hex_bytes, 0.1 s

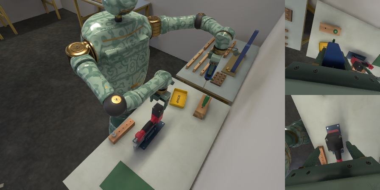R 111 724 564, -1 100 0, 79 1 -62, 85. L 424 575 709, 2 100 -2, -51 -1 -86, 42. Base. Camera 968, 2 75 66, 100 -2 0

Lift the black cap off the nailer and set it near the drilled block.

8008008008008008003A387E74D8B9800800800B6B800800800
